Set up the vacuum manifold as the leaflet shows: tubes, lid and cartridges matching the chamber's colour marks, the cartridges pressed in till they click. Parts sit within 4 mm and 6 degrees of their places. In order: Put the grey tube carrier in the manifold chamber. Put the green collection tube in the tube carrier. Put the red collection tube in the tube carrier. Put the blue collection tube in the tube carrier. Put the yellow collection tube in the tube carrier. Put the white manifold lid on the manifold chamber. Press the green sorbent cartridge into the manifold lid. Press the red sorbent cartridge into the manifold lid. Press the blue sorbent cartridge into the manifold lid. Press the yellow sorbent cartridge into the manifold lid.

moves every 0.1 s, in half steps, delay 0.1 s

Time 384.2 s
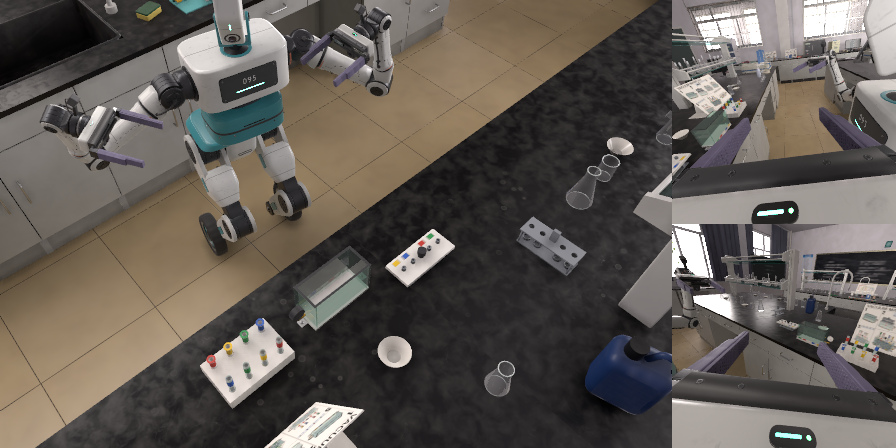C552 R380761520597518482480509402128e310816565 L490754590430523432429496571128e543812654

hold
R500496500 L500496500
R500486500e500486500 L500486500e500486500
R500474500e501474501 L500474500e499474501
R500464500e501462501 L500464500e499464501
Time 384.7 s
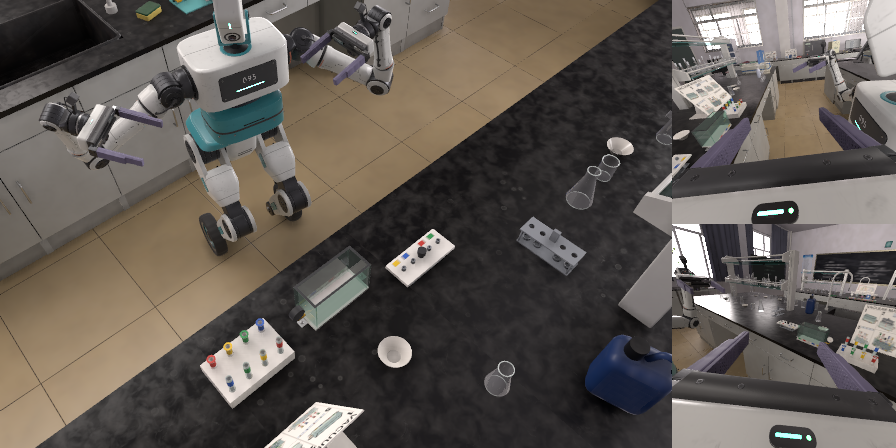C552 R380758520597517482480509402128e310815565 L490752589430523432429496571128e543810654

R500454500e499454499 L500454500e501454499
R500448500e497448497 L500448500e504448496
R500450500e497452497 L500450500e503450497
R500456500e499458499 L500456500e501456499
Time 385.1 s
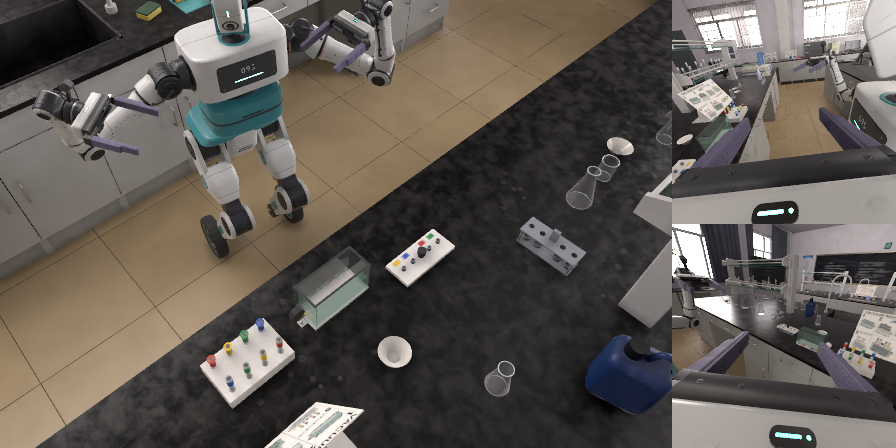C552 R380748520597518482480509402128e310805565 L490741589430523432430497571128e543800653

R500462500e500464500 L500462500e499464501
R500462500e501464501 L500464500e499464501
R500462500e501462501 L500462500e499462501
R500460500e500460500 L500458500e500458500
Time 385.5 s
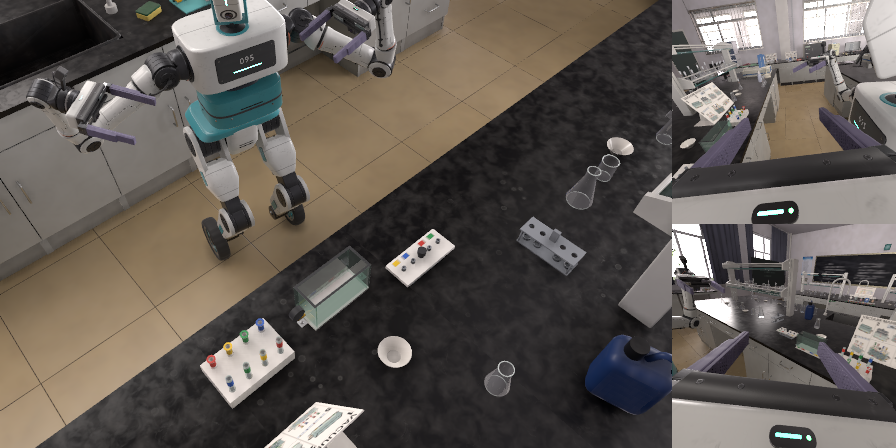C552 R380739520597517482480509402128e310796565 L490732590430523432429496571128e544791653

R500460500e500460500 L500460500e500460500
R500458500e500458500 L500460500e500460500
R500460500e500460500 L500460500e500460500
R500462500e500462500 L500462500e500462500
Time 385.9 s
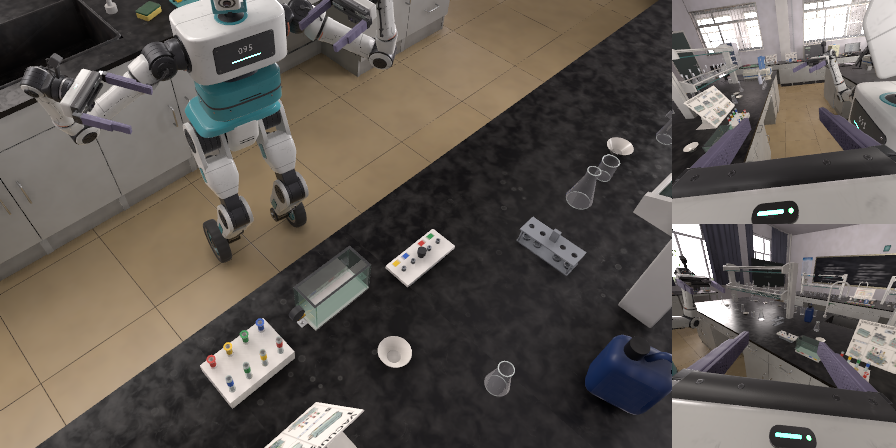C552 R380730520597518482480509402128e310787565 L490723590430523432429496571128e544782653

R500468500e501466501 L500466500e499466501
R500476500e504474504 L500476500e496476504
R500488500 L500490500
R500498500 L500498500
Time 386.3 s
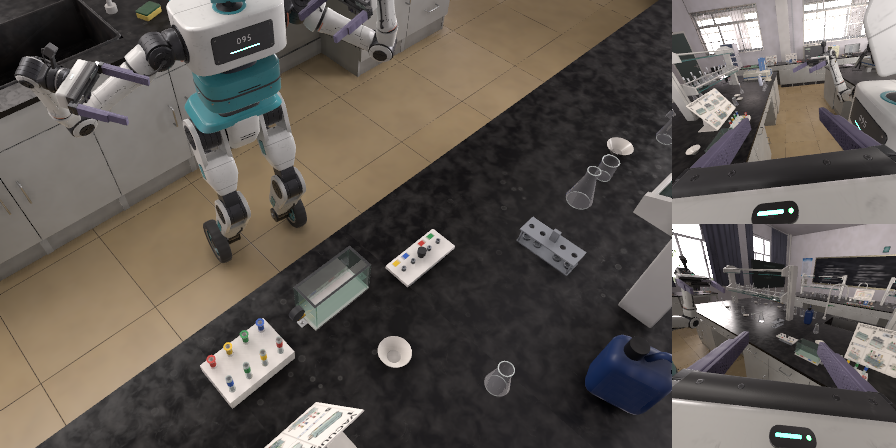C552 R380723520597518482480509402128e310779565 L490717590430523432429496571128e543774654

hold
hold
hold
hold
B500500493
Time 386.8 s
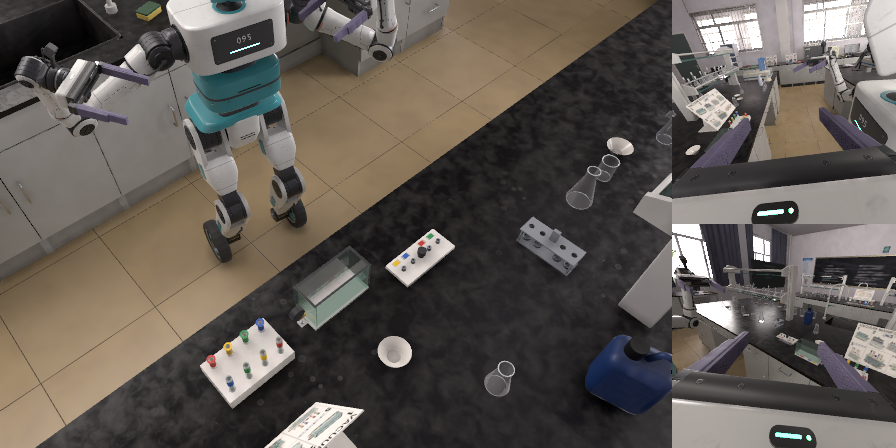C552 R380724520597518482480509402128e310779565 L490717590430523432429496571128e543774654

B500500479
R497500500 B500500463
B500500449
R497500500 L499500499 B500500439
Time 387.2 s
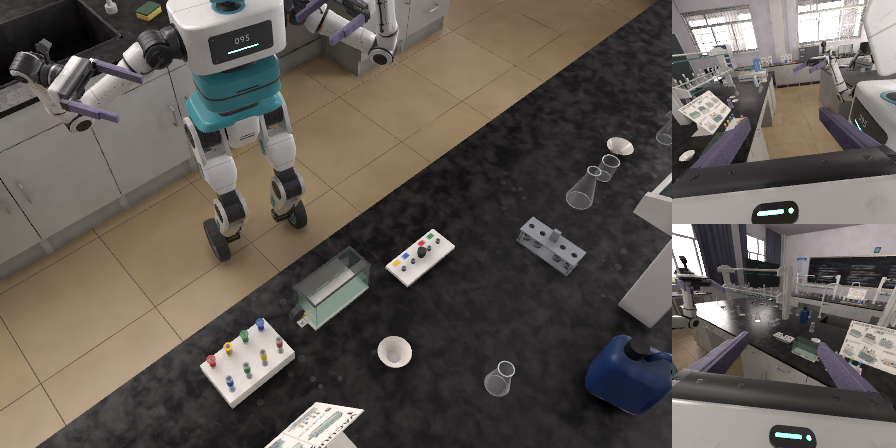C552 R372723522596518476474509404128e306779572 L486717585426523436434496575128e543774646

L499500499 B500500435
B500500436
B500500442
B500500452
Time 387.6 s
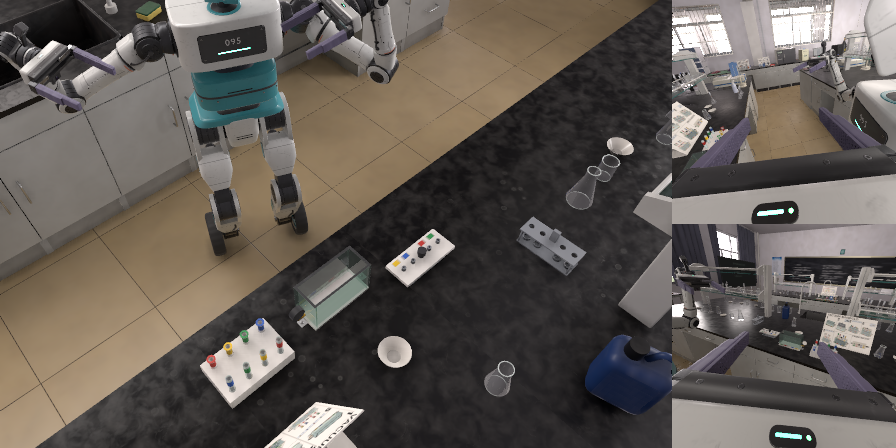C552 R349724533589517458456509411128e294779594 L473717572415523452450496586128e541774621

B500500466
B500500483
B503500496
R504500499 B511500501
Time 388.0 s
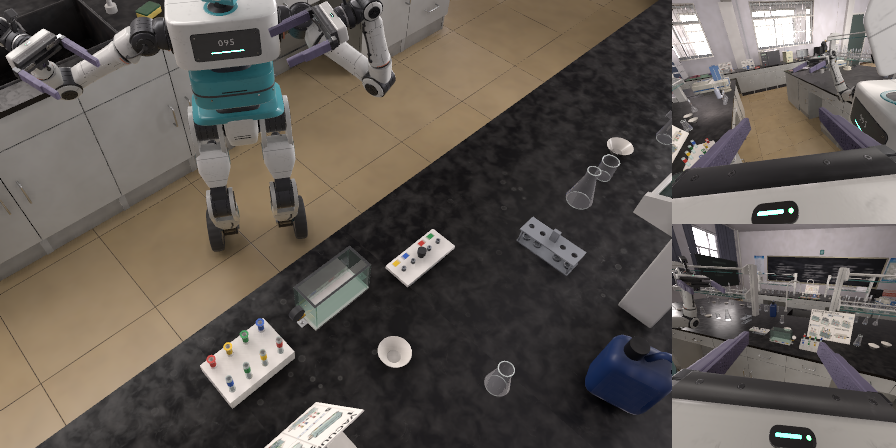C552 R337724541584517448447509416128e289779608 L464717566411523461460496591128e537774607

L501500499 B521500501
B532500500
B542500500
R500500497 B550500500
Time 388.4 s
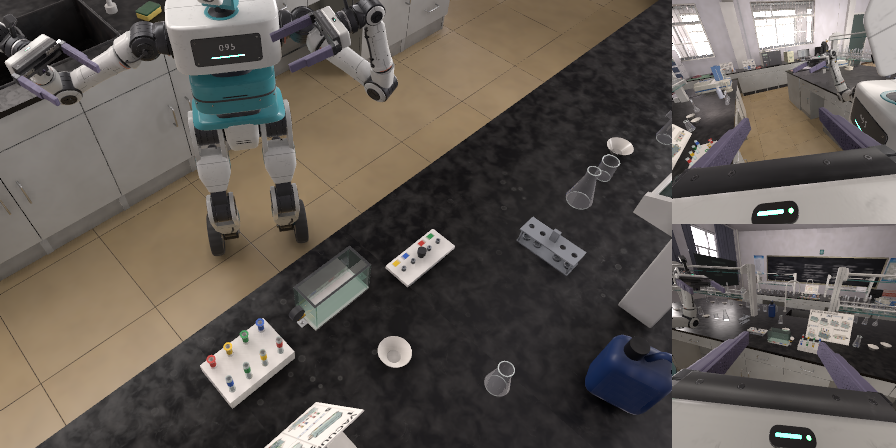C552 R339723532584517449447509416128e290779599 L466717558411523461459497591128e539774599

B556500500
B560500500
B563500500
B565500500
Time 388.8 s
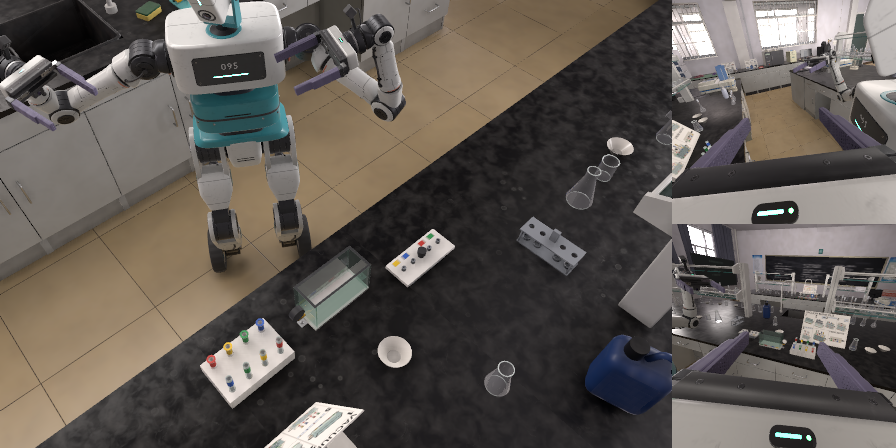C552 R343723508584518449447509416128e295779575 L471717534411523461459496591128e544774575

B565500500
B563500500
B559500500
B553500500
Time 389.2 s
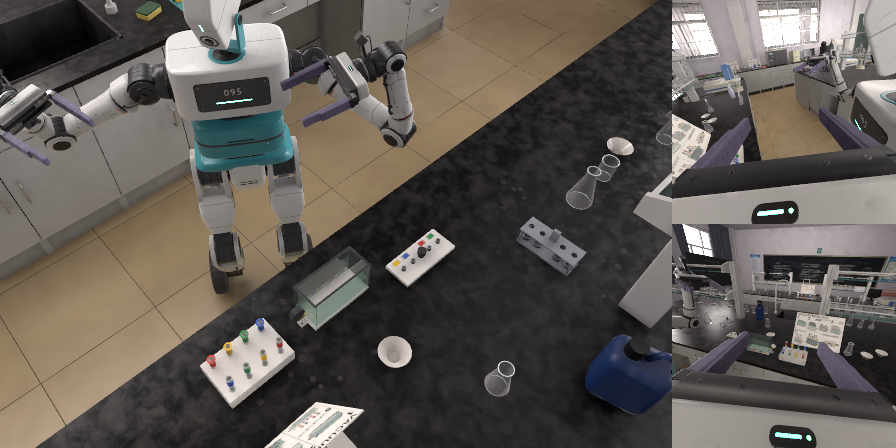C552 R349724479584518449447509416128e300779547 L476717505411523461459496591128e549774546

B546500500
B538500500
B529500500
B519500500
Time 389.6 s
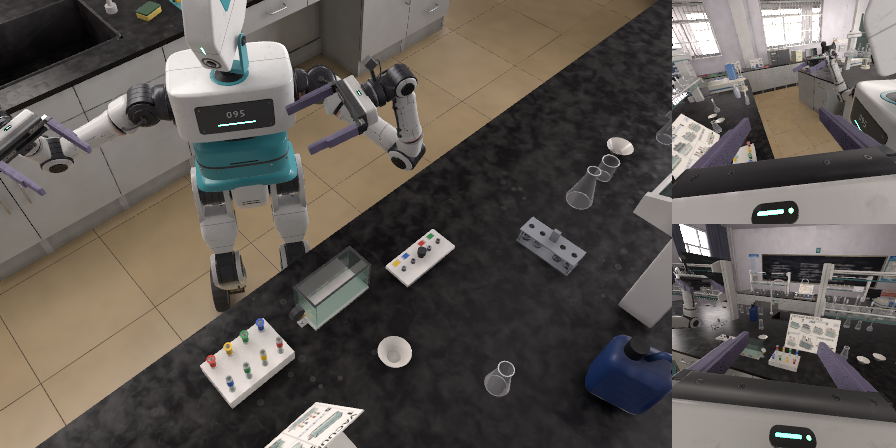C552 R353724458584518449447509416128e304779526 L480717484411523461459496591128e553774525

B508500500
B501500507
B499500522
R501500499 L503500500 B500500539
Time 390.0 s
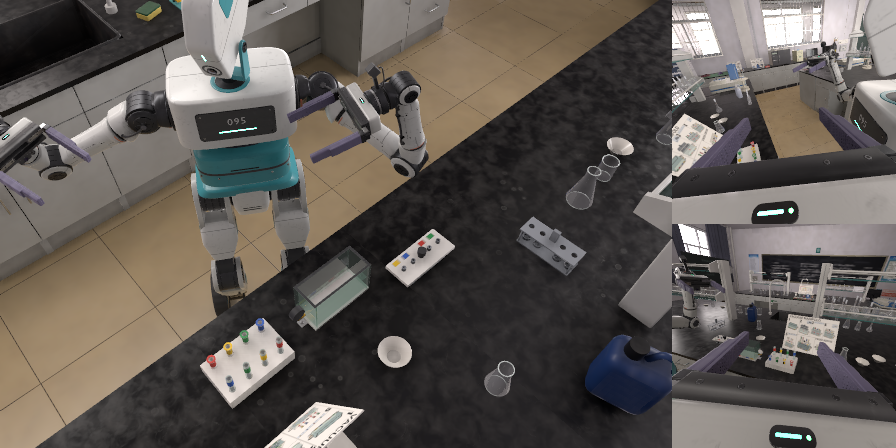C552 R355723453585518450448509415128e306779520 L482717480411523461459496591128e554774521

R504500496 L504502499 B501500553
R504500499 B501500560
B500500561
B500500555
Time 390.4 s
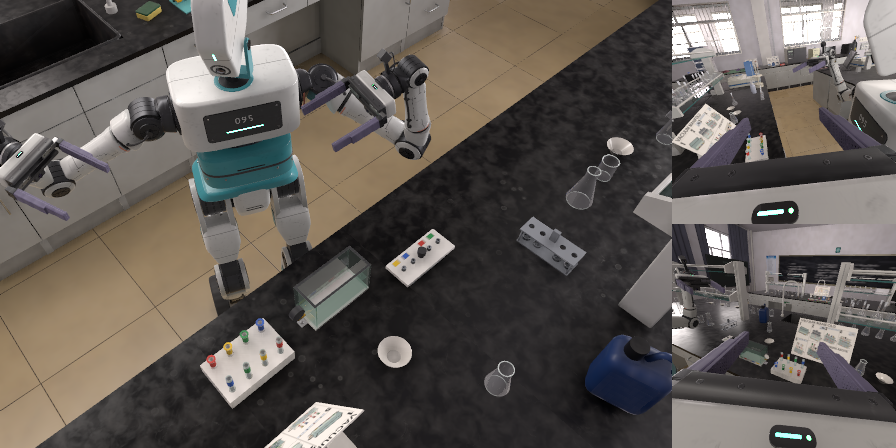C552 R372723443591518463461509408128e313779502 L493717489418523448445496584128e559774541

B500500543
B500500527
R497500500 B500500511
R496500501
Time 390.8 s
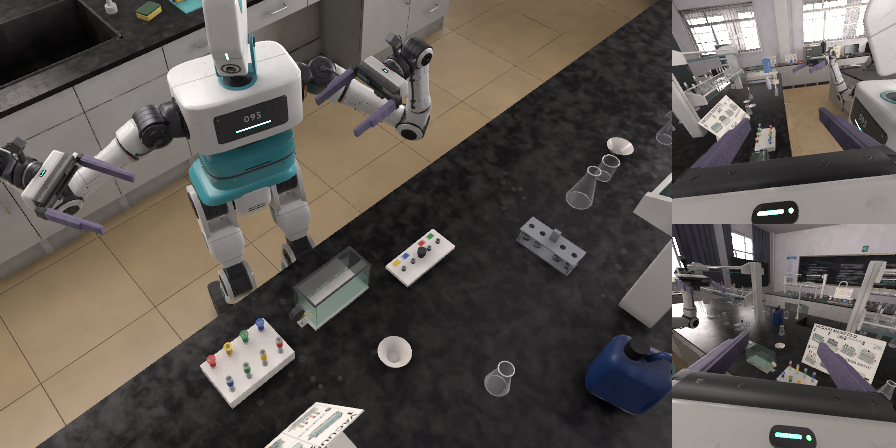C552 R388723436595518476474509404128e322779486 L502717498426522437435496575128e560774558

L499498499
hold
L500500500
hold
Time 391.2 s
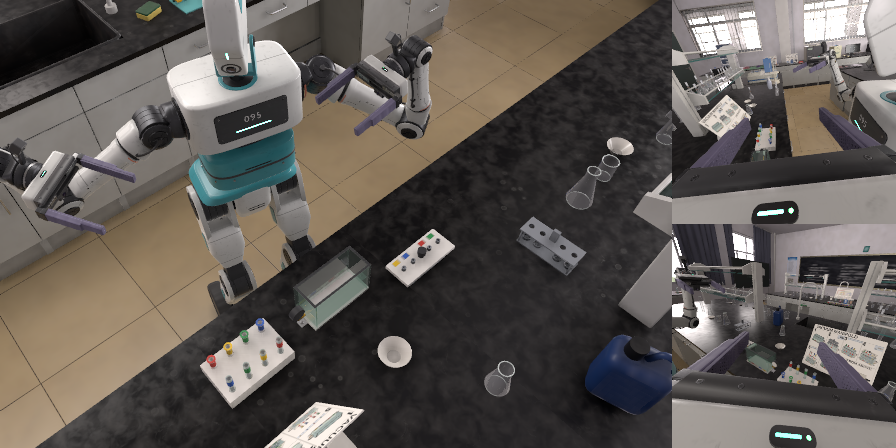C552 R388723436595518476474509404128e322779486 L502717498426523437434496575128e560774558

hold
R500500500500500500460 L503502500500498500460
R500500500500500500460 L521510499501494499460
R500500500500500500460 L544520496503488497460
L569532493504478496500
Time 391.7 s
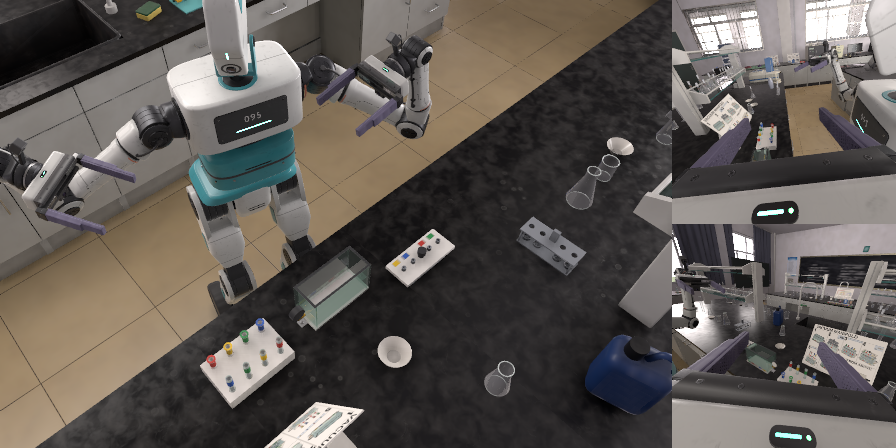C552 R388724436595517476474509404128e322779486 L504718498427523435433496574128e560775560

R500500500500500500460 L589540493504472496460
R500500500500500500460 L598544493506470494460
R500500500500500500460 L602546491506468494460e493522541
R500500500500500500469 L602546491506468494470e490522535
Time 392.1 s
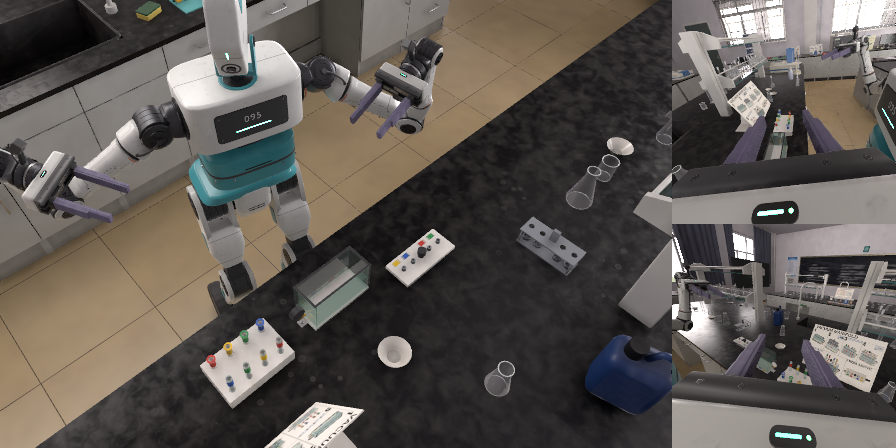C552 R388723436595517476474509404057e322779486 L522726496442527423420497560058e560779570

L602546491507468496500e492518534
L603546493508466494500e492514531
L602546494508466494500
L603546496507468496500
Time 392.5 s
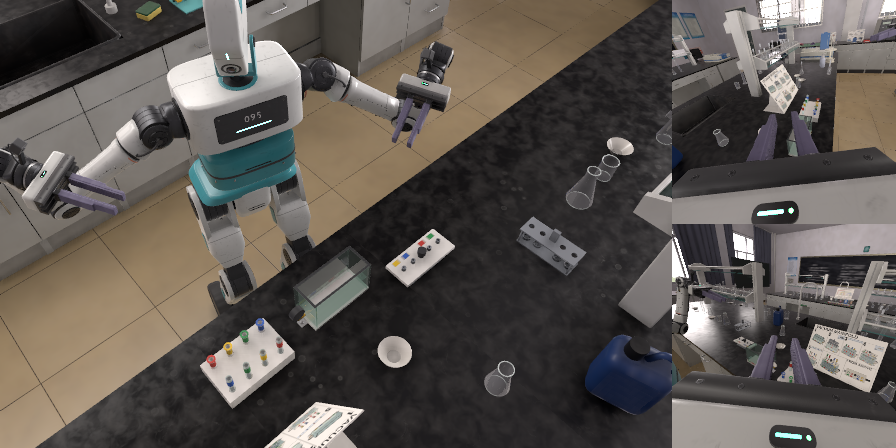C552 R388723436595517476474509404026e322779486 L545736495463533413408497538028e557784578

L605546494508468497500
L605546494508466497500
L603546496508466497500
L602546497507468499500e494508511
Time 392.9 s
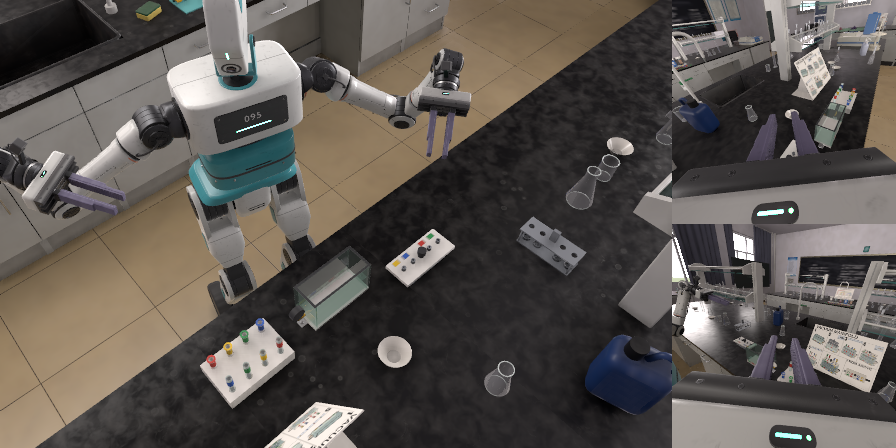C552 R388723436595517476474509404026e322779486 L569747494486539409401498514028e555786583

L603546499507468499500e494508506
L603546499508466500500e497504506
L602546497508466500500
L602546497508466500500
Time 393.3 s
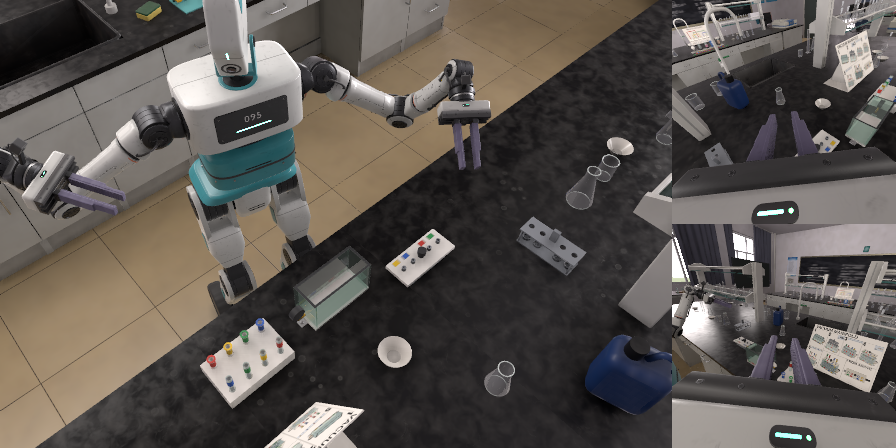C552 R388723436595517476474509404026e322779486 L592757493509544411401498490028e554788585

L603546499508466500500
L602544500507468501500
L602544500506468500500e506494486
L602544500506466500500e506494477
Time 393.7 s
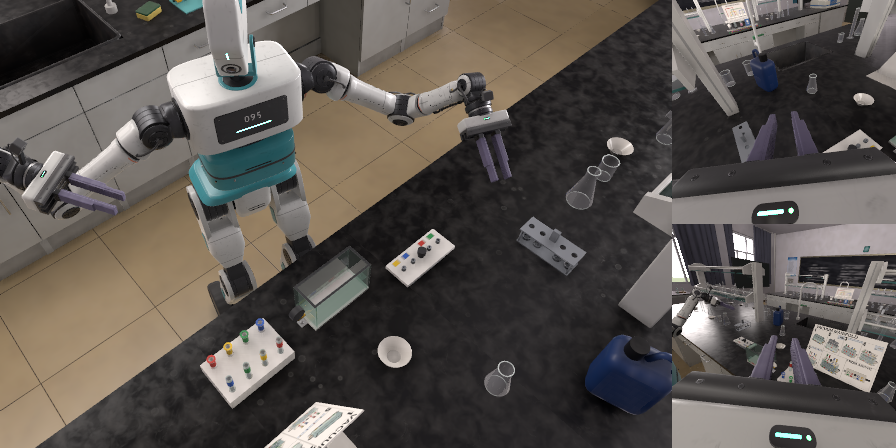C552 R388723436595517476474509404026e322779486 L614767493529550418406499466028e556786586

L600546499506466503500e508490475
L598546499506466503500e511486469
L596550497506466503500e508488460
L586560490506472503500e506492455
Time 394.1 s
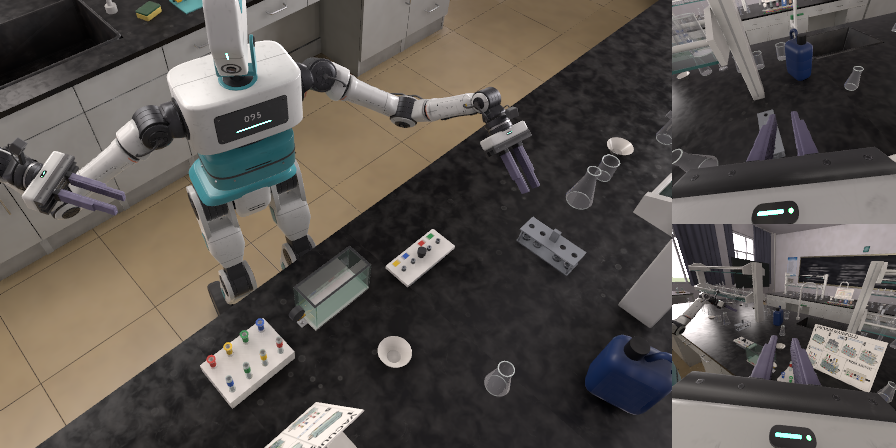C552 R388723436595517476474509404026e322779486 L637778494547555431417500444028e558783580

L572570482504480501500e501496453
L555576473500490500500
L541576470
L525562475499498499500
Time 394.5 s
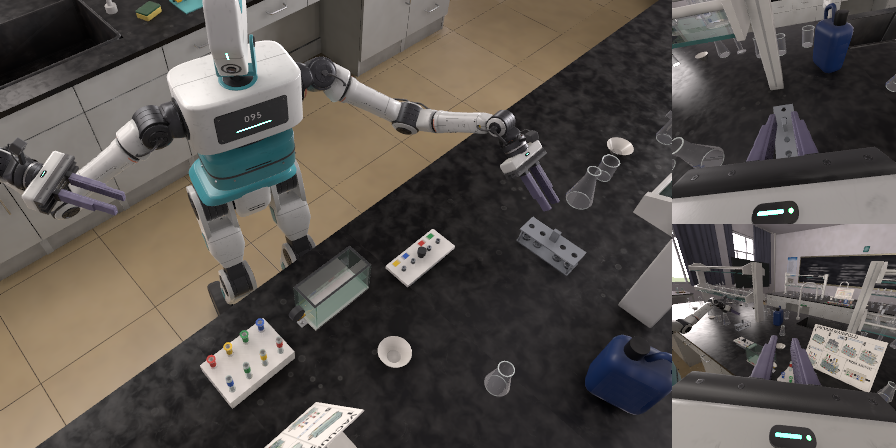C552 R388723436595517476474509404026e322779486 L653793491555558440427500432028e558782570

L514540480
L507518487
hold
hold
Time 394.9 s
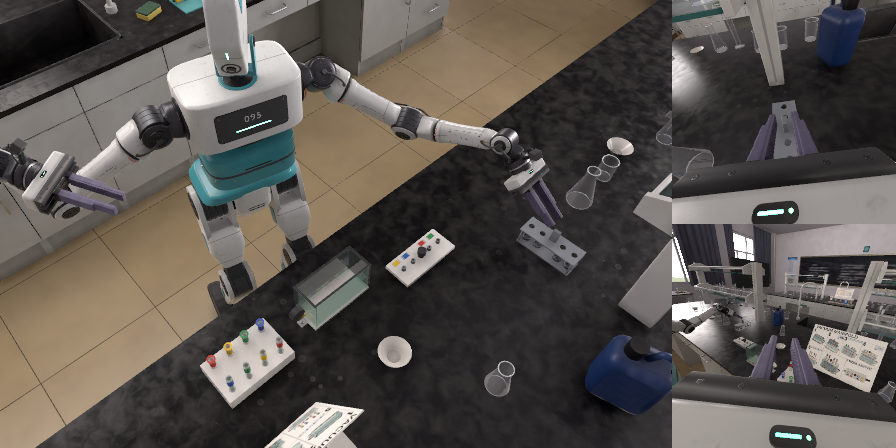C552 R388723436595517476474509404026e322779486 L658803487556558440427500432028e558782566

hold
hold
hold
L506514494
L510530490
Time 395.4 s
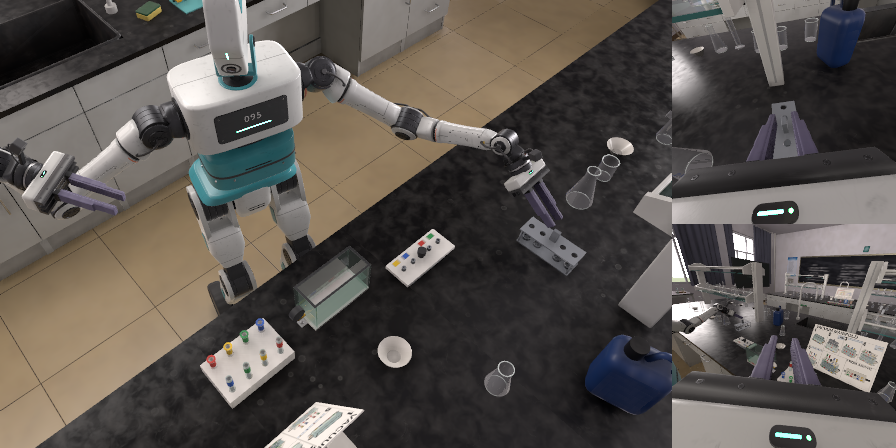C552 R388723436595517476474509404026e322779486 L658803487556557440427500431028e558782566

L514540486
L517540486
L514536489
L510528490
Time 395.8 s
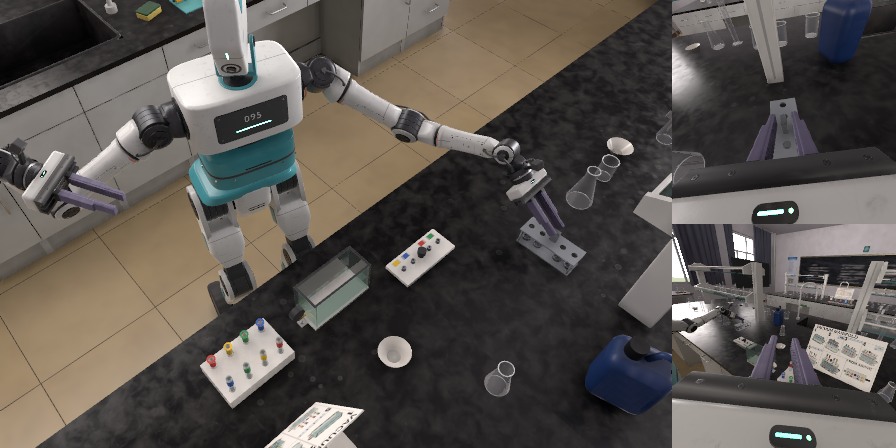C552 R388723436595517476474509404026e322779486 L661811484556557440427500432028e558780561

L506514494
hold
L500500500
hold
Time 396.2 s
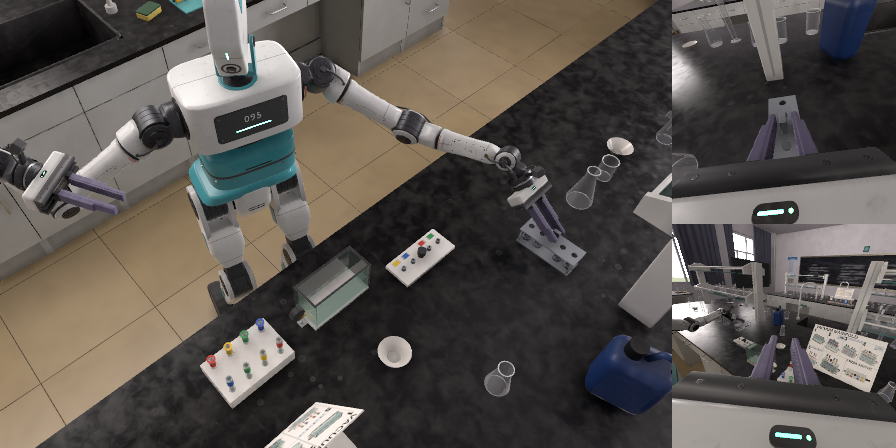C552 R388723436595517476474509404026e322779486 L662815482556557440427500432028e558779558

hold
L500500500500500500472
hold
hold
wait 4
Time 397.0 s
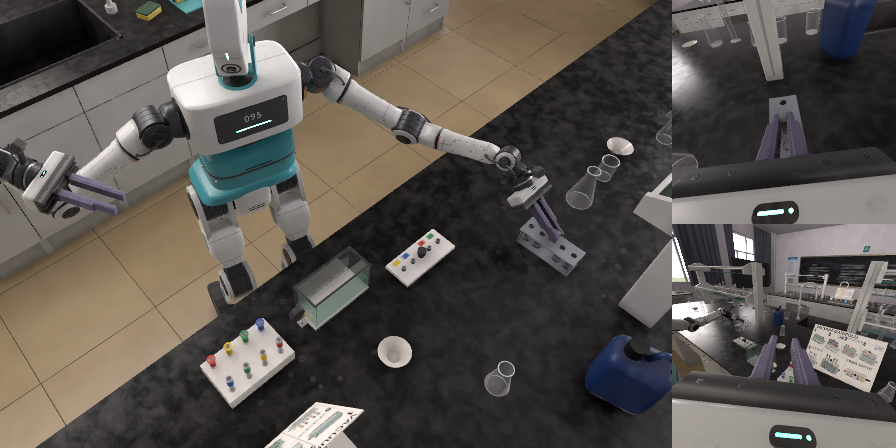C552 R388723436595517476474509404026e322779486 L662815482556557440427500432011e558779558

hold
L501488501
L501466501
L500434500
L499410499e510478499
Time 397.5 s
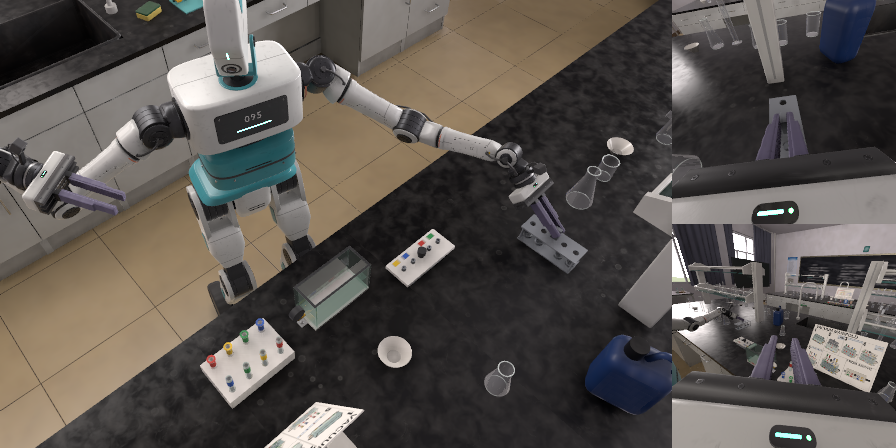C552 R388723436595518476474509404026e322779486 L662810483556558440427500431011e558778558

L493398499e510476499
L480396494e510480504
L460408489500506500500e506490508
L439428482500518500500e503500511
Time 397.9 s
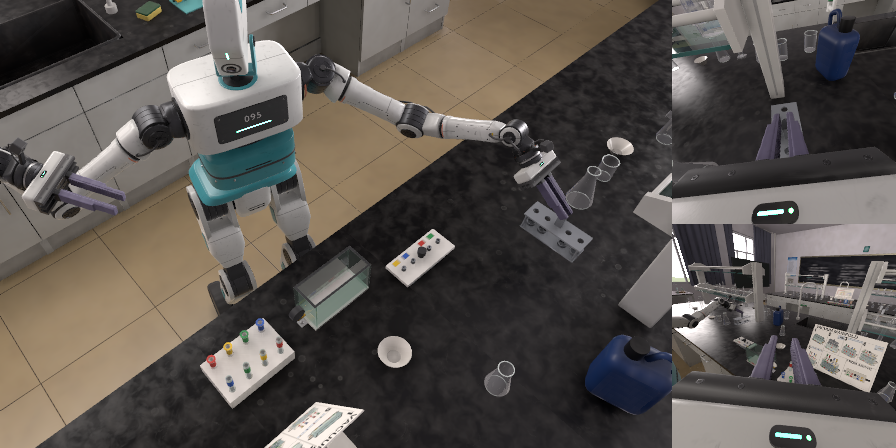C552 R388724436595517476474509404026e322779486 L659788482556557440427500432000e560774559

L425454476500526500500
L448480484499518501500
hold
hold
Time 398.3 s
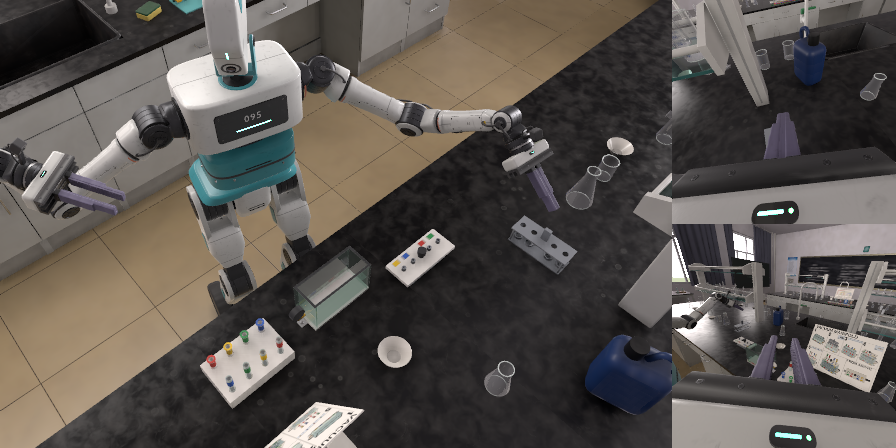C552 R388724436595517476474509404026e322779486 L647779478548557433419500441000e560775562

L500500500500500500500
L500504503500500500528
L506522508500498500500
L511542517500496500500
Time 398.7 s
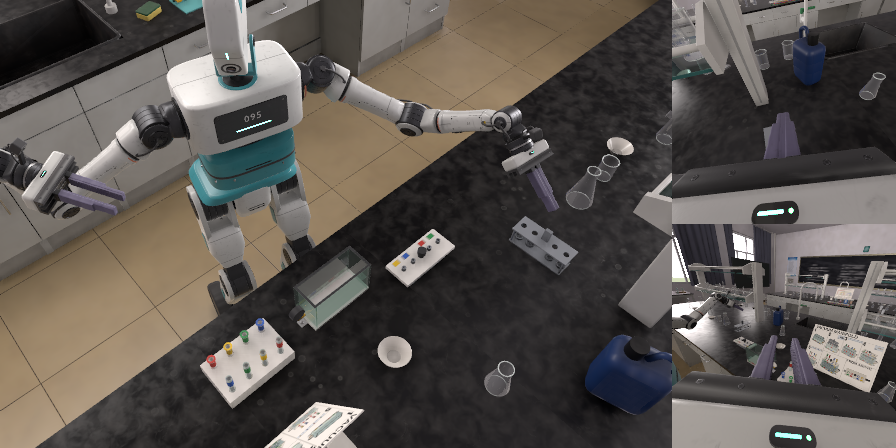C552 R388723436595517476474509404026e322779486 L647780479548557433419500441000e560775562

L516560524500494500500
L518572530500494500500
L520574531500494500500
L517566528500494500500
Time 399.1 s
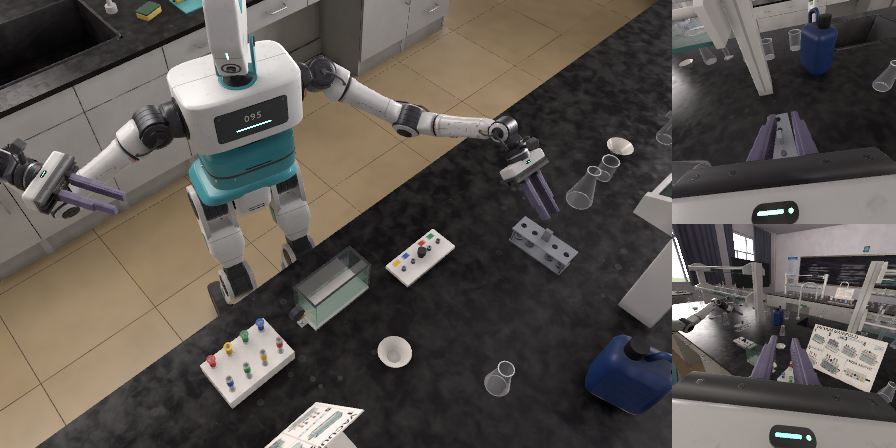C552 R388723436595517476474509404026e322779486 L651794484551557436421500438028e559781567

L511550520e490520507
L507530513500498500500
L503514506
L501504501
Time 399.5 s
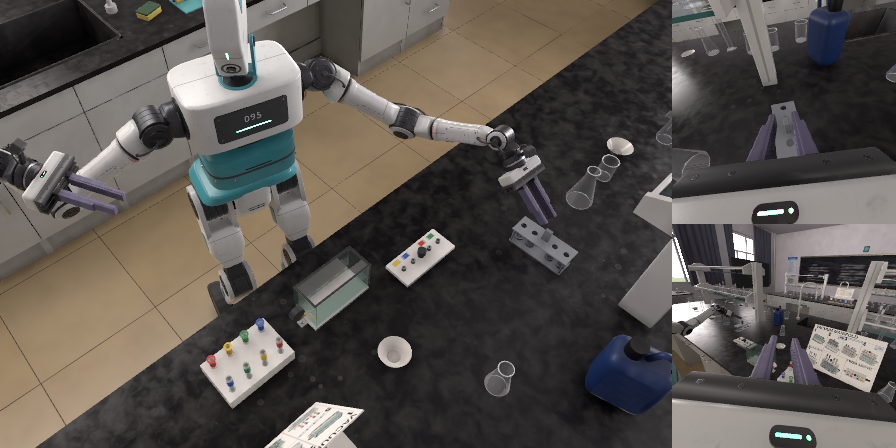C552 R388724436595517476474509404026e322779486 L653803488552557437423500436028e557785570

hold
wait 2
L499500499500496500500
L497498497500492500500
L496500496500492500500
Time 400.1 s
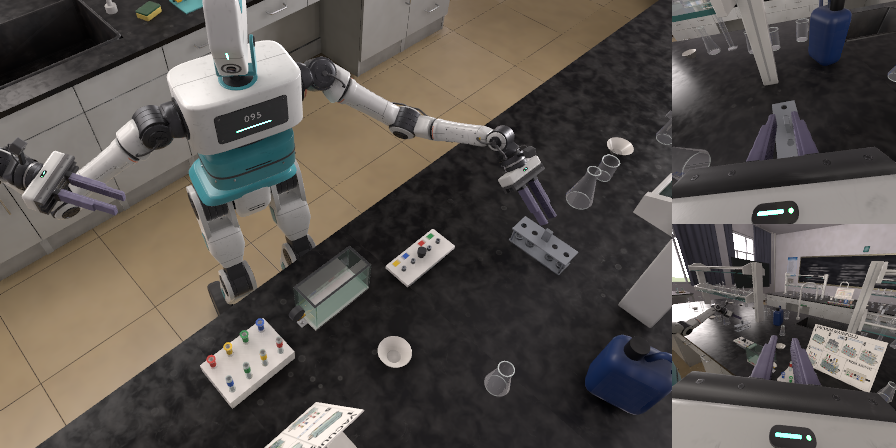C552 R388723436595517476474509404026e322779486 L653803488553557437424500435028e556785570

L497500497500494500500
L499502499500496500500
hold
L500500500
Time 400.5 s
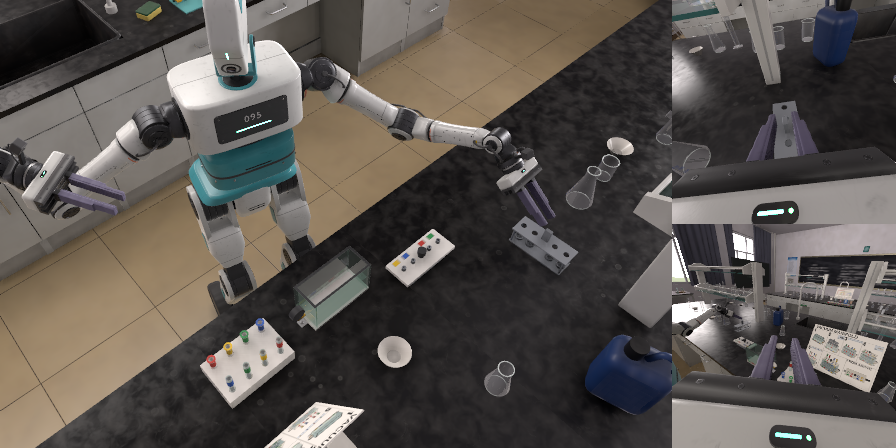C552 R388723436595517476474509404026e322779486 L652803488556557440427500432028e556786569

hold
hold
L506514494
L511530489
L513540484
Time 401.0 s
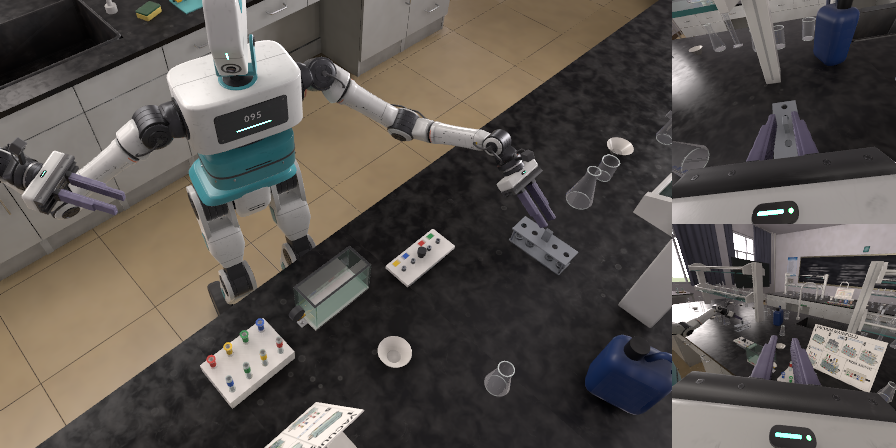C552 R388723436595517476474509404026e322779486 L653805487556557440427500431028e556786569

L514540486
L513536487
L511528489
L506516494
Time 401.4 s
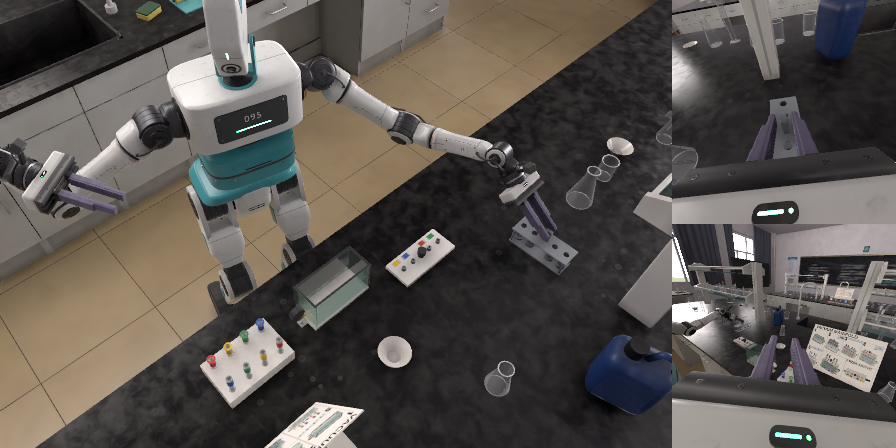C552 R388723436595517476474509404026e322779486 L656814484556557440427500432028e555786564

hold
hold
L500502500501500501500
hold
hold
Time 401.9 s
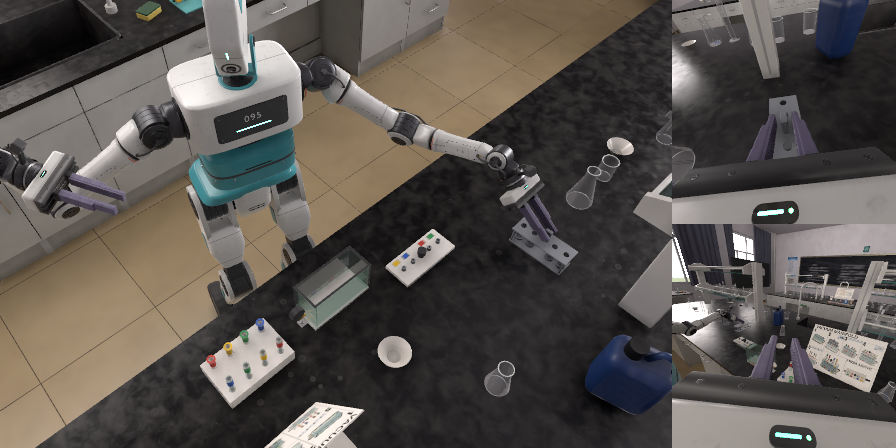C552 R388723436595517476474509404026e322779486 L657815483556557440427500432028e555785563

hold
L500500500500500500472
hold
hold
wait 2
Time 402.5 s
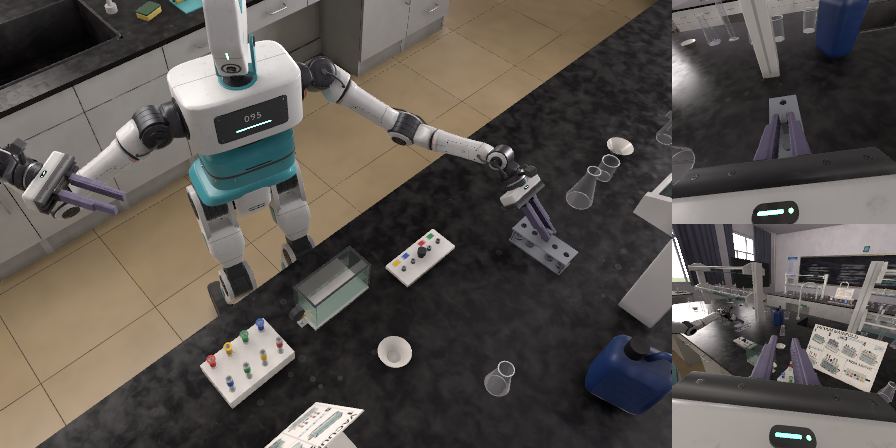C552 R388723436595517476474509404026e322779486 L657815483556558440427500432012e555785563

hold
L500496500
L500476500
L500452500
L500424500
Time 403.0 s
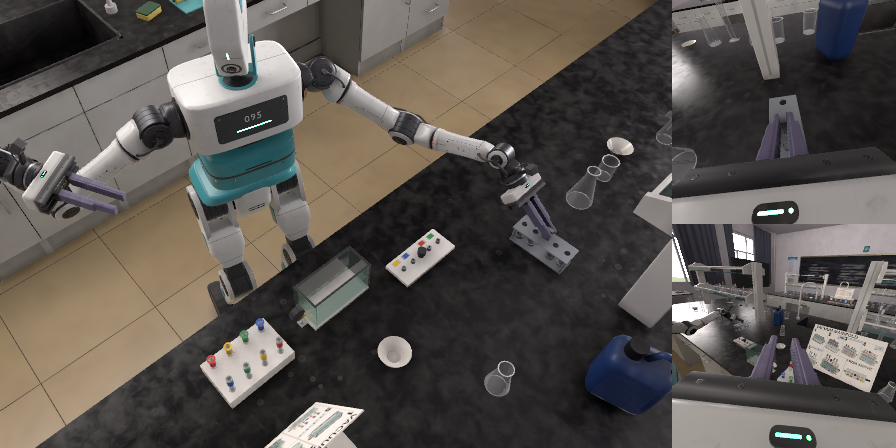C552 R388723436595518476474509404026e322779486 L657812483556558440427500431011e556785563

L497404500e511476494
L487398496
L475400492499502499500
L455414486499510499500
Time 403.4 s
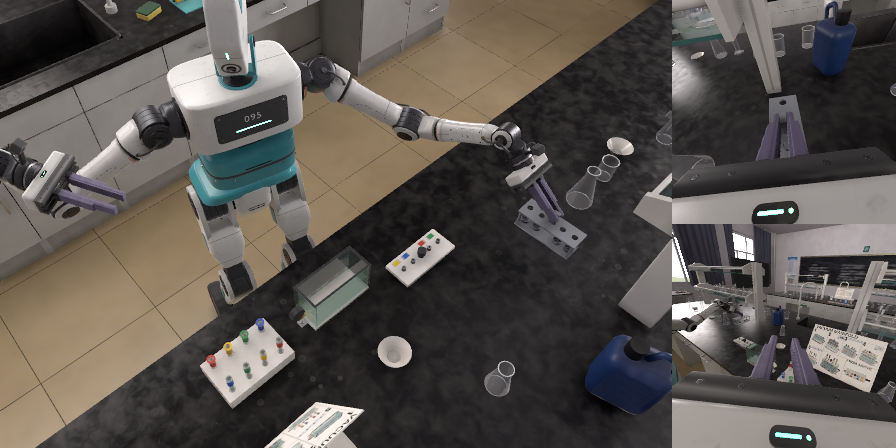C552 R388723436595517476474509404026e322779486 L655791482556558440427500432011e558779562

L434436479500520500500
L415458472500530500500
L401476469500534500500e494518514
L394492468500534500500e489526511
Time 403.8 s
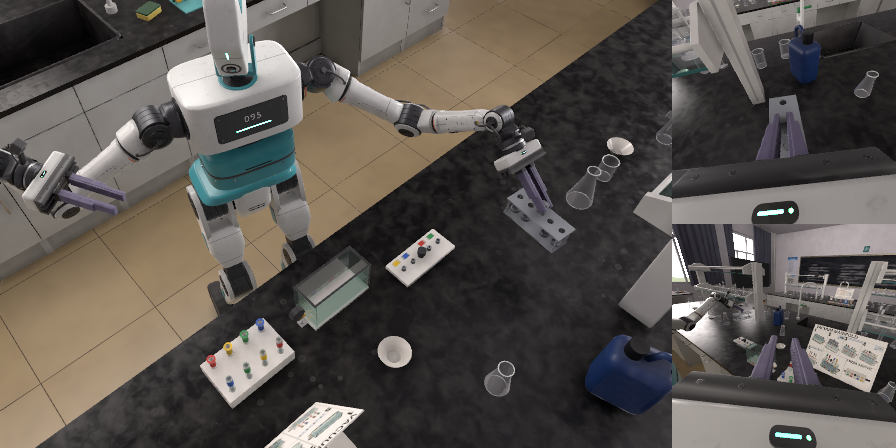C552 R388724436595517476474509404026e322779486 L639778478546557432417501444011e559778565

L390500466499534501500e487526510
L388502468499534501500e489524508
L390502469500534500500e487522504
L388502468500534500500e489518500
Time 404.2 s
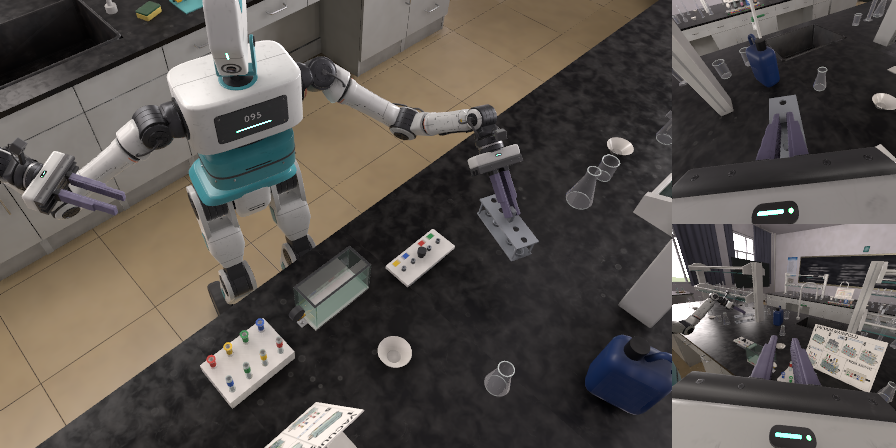C552 R388724436595517476474509404026e322779486 L615778471528557423406501466011e557784567

L388502468500534503500e490516496
L388502468500534503500e490516490
L390500469499534501500e489514486
L388500470500534500500e489512486
